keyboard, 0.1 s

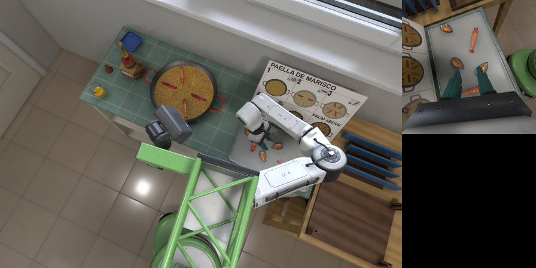R 290 1125 270, 50 81 -31, -54 0 -84, 37. Base. Camera 2004, 0 96 27, 100 0 0

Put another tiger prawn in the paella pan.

> d14 f3 s15 e4
